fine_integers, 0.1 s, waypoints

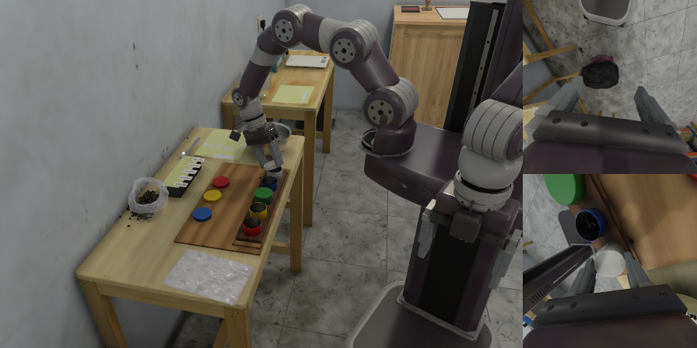R 81 -534 64, -2 38 -92, 5 -92 -38, 52. L 404 90 280, 0 0 -100, 0 100 0, 94. Base. Camera 934 162 755, -63 -55 -55, -63 77 -4
8093,-53449,6430,-27499,-759,204,5218,40363,8952,28007,-4,-31403,-14,9400,0,0,0

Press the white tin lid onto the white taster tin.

8083,-53369,6137,-27332,-755,181,4219,40305,8963,28028,-3,-31406,-9,9400,-12,-18,0
